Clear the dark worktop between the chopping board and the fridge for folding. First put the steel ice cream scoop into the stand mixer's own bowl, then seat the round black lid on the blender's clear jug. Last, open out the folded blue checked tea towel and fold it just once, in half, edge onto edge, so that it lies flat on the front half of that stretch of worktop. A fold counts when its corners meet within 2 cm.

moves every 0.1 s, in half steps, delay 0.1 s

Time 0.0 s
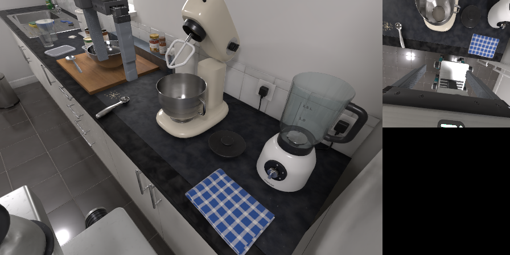C542 R454555367500600500568500427128e415483289

hold
R488518521
R470544555
R453570586
R445582601
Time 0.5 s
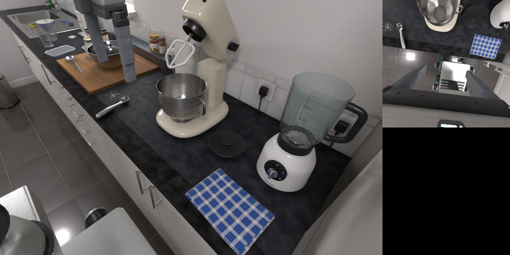C542 R450561374500600500568500427128e416483293

R443586603
R443586603502500500492
R443586605
R443586605502500500490
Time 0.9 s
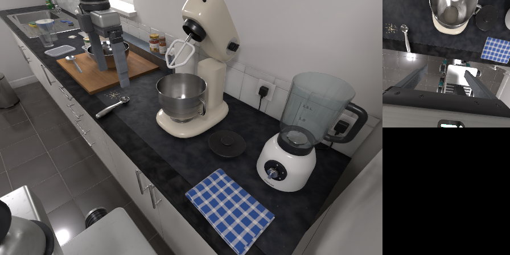C542 R440575392500600500568500427120e420487308

R443586605
R443588603502500500491
R445588603502498498500
R445588605504496496490
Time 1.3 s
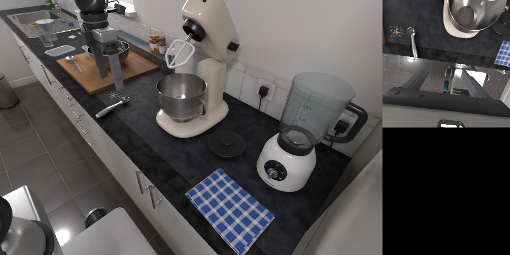C542 R431590409500600500568500427101e422494325

R447588605507492495500
R447588607511490493491
R449588605513488491500
R449590605515486489491
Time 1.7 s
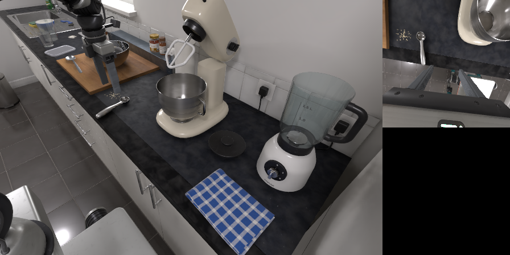C542 R421605427504600504572500431082e419505341

R451590606515484487500
R451592606515484487492
R456588600513486489500
R460584592511490491495
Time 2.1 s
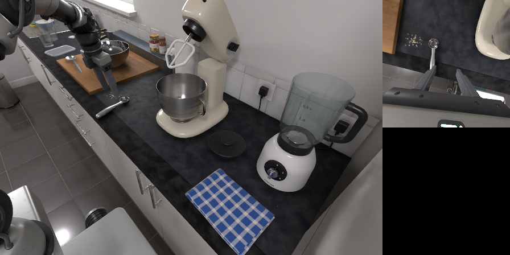C542 R413620444509599511578500437065e413518354

R468576577509492495500
R473570564506494497500
R483552545
hold
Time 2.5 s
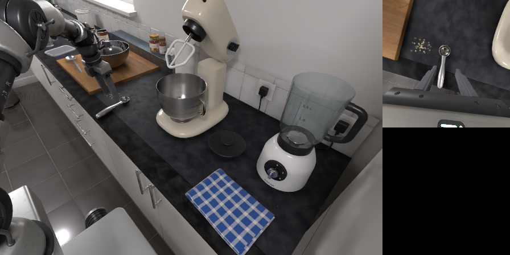C542 R408633456512598515580500440060e409532363

R499510510
hold
hold
hold
hold
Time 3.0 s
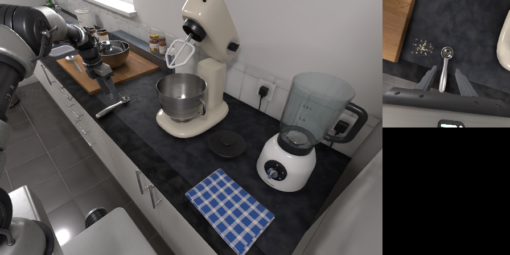C542 R407634457512598516580500440060e409533364

R501528506
R505556511500500500493
R507576515
R507574515500500500481
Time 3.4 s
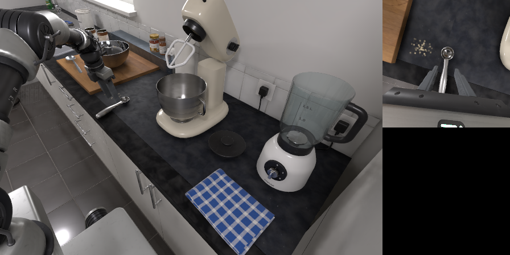C542 R408642459512598515580500440043e409538366

R505562513
R505550511
R503532506
hold
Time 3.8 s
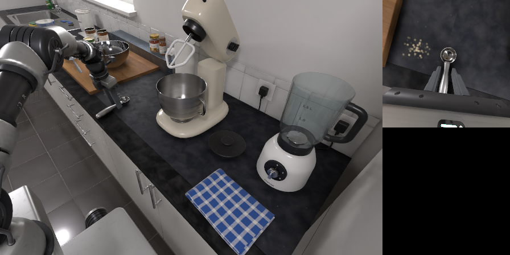C542 R409650460512598515580500440034e409546369

hold
hold
R500500500500500500466
hold
hold
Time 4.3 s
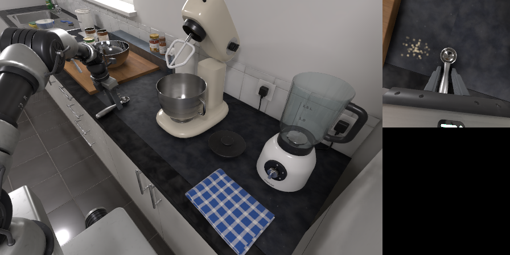C542 R409651460512598516580500440018e409546369

hold
R500498500
R502482500502498498500
R506464499505496494500
R512442499509492491500
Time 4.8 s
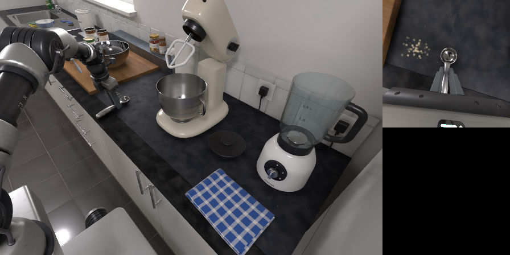C542 R409648460512598517581500441017e409544368

R520430498509490489500
R532418499512488485500
R538414498514486485500
R530436497511490487500
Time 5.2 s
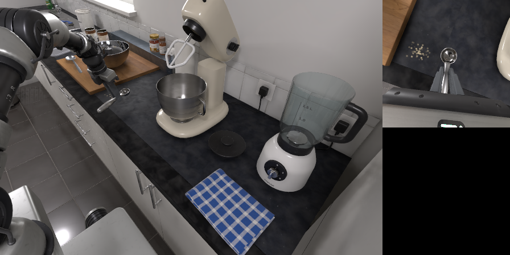C542 R414636460518595525584498446017e408532363

R518464498
hold
hold
hold
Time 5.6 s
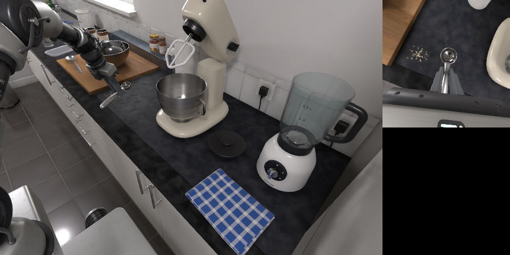C542 R416631460521594528585496448017e408528361

hold
R522460500509490491500
R544422500518482482500
R560390500525474474500
R562386500525474470500
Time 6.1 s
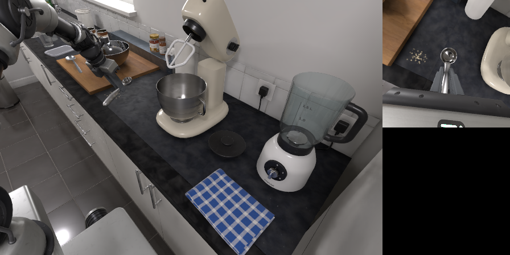C542 R422621460526589537589493455017e408519355

R560390502527474469500
R558390502527474469500
R558390502527474469500
R560392502527474469500
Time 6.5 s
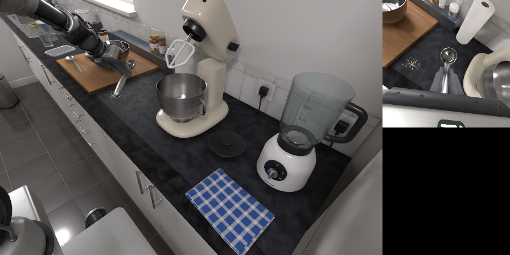C542 R432603461533576555593483468017e405507344

R562392498527472471500
R567394495527474471500
R569408489523476474500
R566428483518480478500
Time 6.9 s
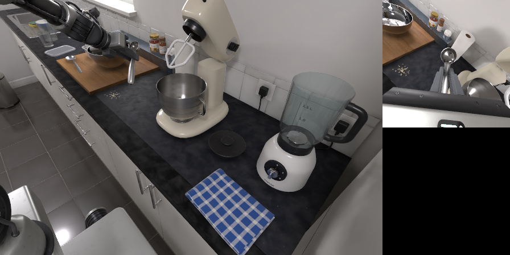C542 R443585460535560572593471479017e400500334

R567442479516484480500
R580456468518484482500
R595466457520484480500
R598496450524490484500
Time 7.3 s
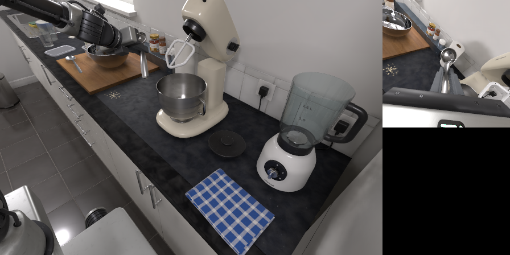C542 R458578454532548582592463486017e386504335

R585528450525498492500
R569556455524502500500
R558570460519504506500
R554574463513502509500
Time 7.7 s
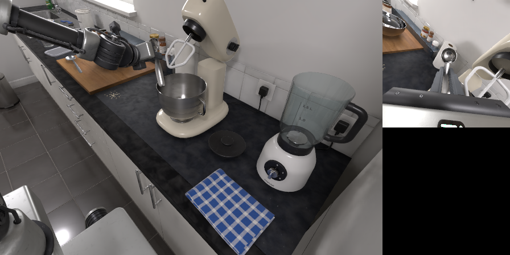C542 R468586448532538587591464481017e380516345

R549576469505498513500
R545572476497494514500e562528544
R542570482490490515500e571520537
R539564488486488517500e575514532
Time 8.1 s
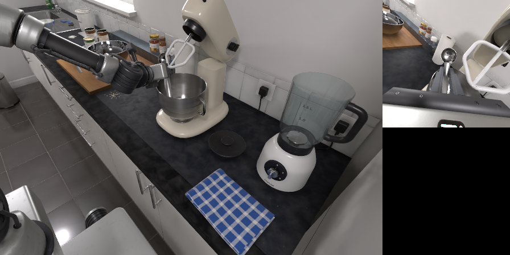C542 R476598443528540588594471483017e389522353

R535562492482486516500
R533556493480486518500
R531552495478486518500
R526546497478486520500
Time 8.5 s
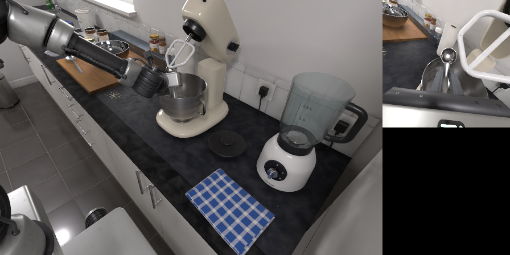C542 R482608442516551585598480494017e402523357

R526542499478486520500
R524538500478488520500e563522514
R522536502478488518500
R518534502478490518500
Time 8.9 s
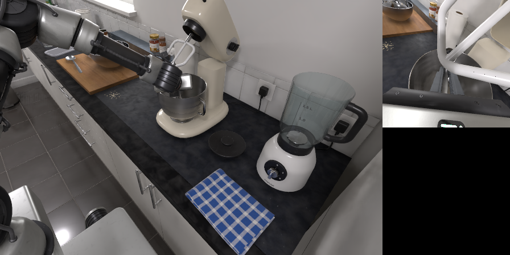C542 R487616443502564577600492504017e413526360

R518532502478490518500
R514522501485492513500
hold
hold
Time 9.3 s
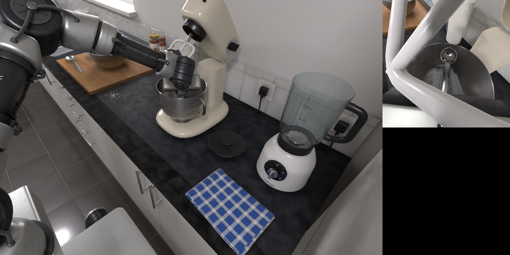C542 R488619443494570571600500509017e420530361

hold
R500504496500500500500
hold
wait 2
R500506496500500500517
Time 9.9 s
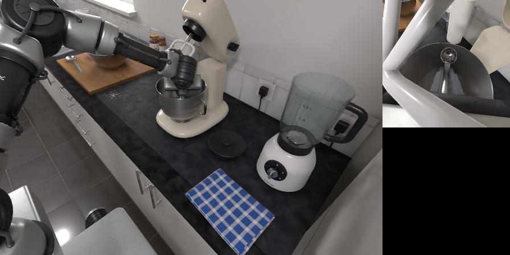C542 R488619443494570571600500509017e421530361

hold
R500502500
hold
R501496494
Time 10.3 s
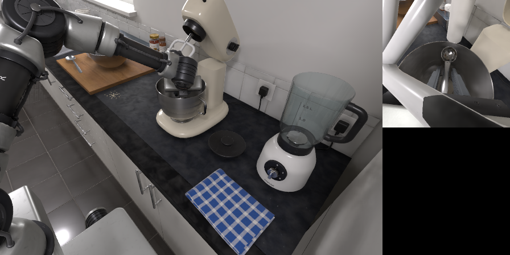C542 R489619443493570571600500509034e421530362

R502488478
R504478460
R503472450
R503464448
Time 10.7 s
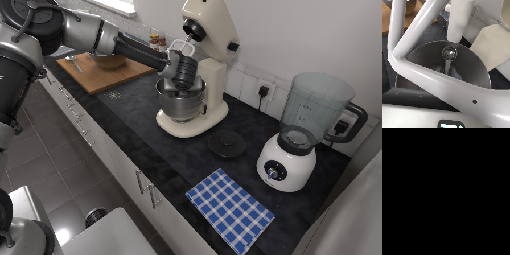C542 R489617439494570571600500509034e420527360

R505446452e489458475
R509426451498504500500e483450468
R518408444496512502500e476442459
R529406431494520501500e475438453
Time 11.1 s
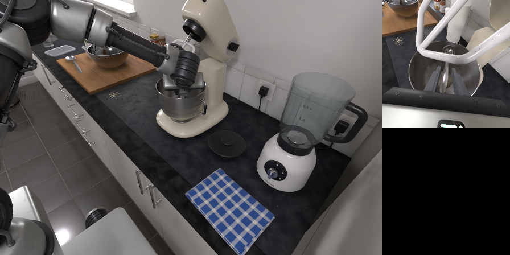C542 R490607430495570571600500508034e418518354

R543416414492528503500e477442453
R558440401490534503500e484454460
R571470393489538505500e495470473
R583500392487542505507e507488489
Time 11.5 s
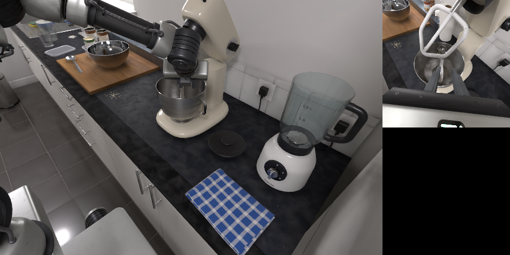C542 R498594416505574567600501491034e415510347

R589528400487542505500e518508506
R593550413487544505511e526526523
R594572429487544505500
R596586447488544503512
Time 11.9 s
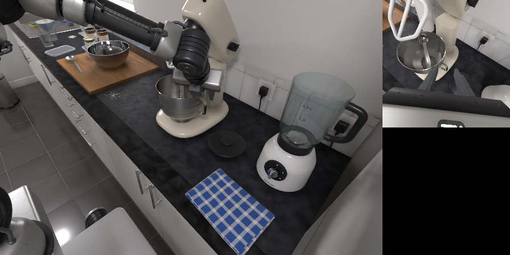C542 R513599400519578559594503467053e419513350

R592598465488542503500
R586602481488540503509
R577602494490534503500e541586548
R564596504492528501506
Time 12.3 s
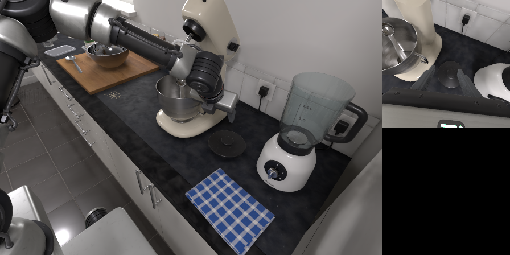C542 R528615394530583547583502445074e427525358

R547588509494522501500
R531570511496516500500
R516542506
hold
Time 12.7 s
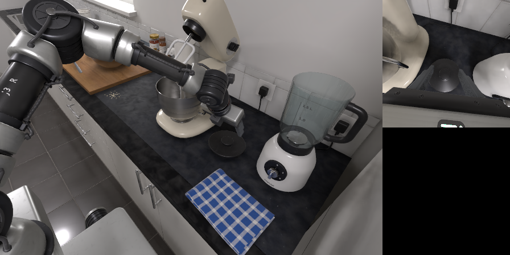C542 R536629395534585540576500435080e431535362

hold
hold
R500534500
R498566500500500500486e513538513
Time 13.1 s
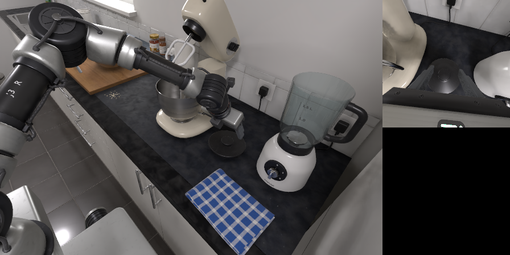C542 R537631396535585540575500434080e431536363

R498580500
R500568500
R500540500
R500520500
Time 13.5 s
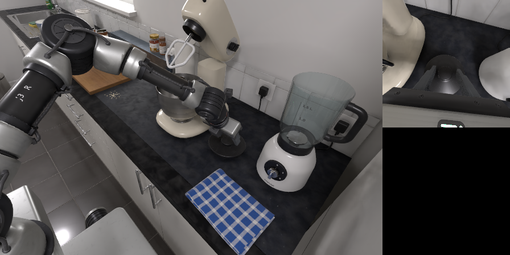C542 R536642396535585540575500434066e433542365

hold
hold
hold
R498504500500500502460
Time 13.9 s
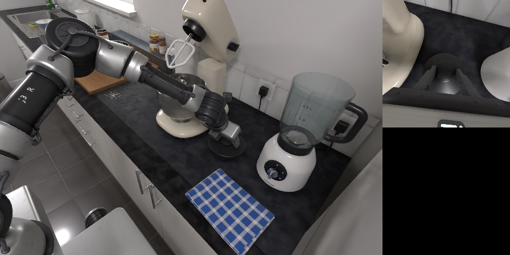C542 R536643396535584540575500434066e433543365

R498504500500500502460
R500504500500500500460
R500504500500500500490
R500500500500500500490
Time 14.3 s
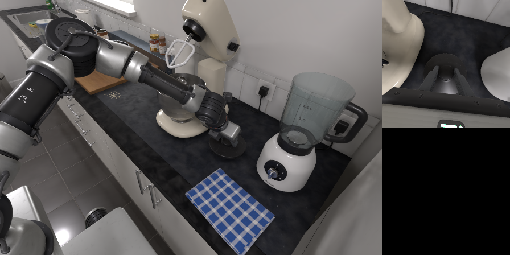C542 R536643396535584540575500434050e433543365

R500476500500500500490
R500448500e489474493
R500414498e481458488
R500402496
R502426496
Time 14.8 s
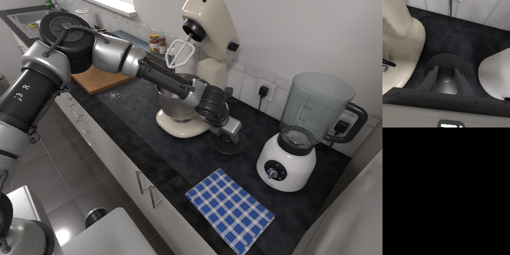C542 R536634396535584540575500434050e431537363

hold
R500486500
hold
hold
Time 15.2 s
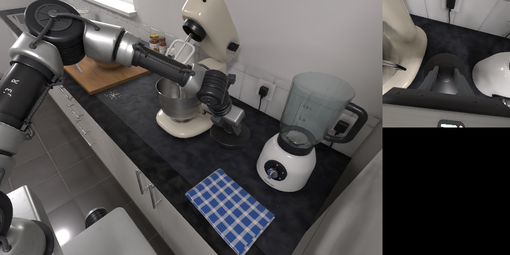C542 R536627395535585540575500434050e430534362

R500500500
R502476500
R502434496
R505394492500504500500
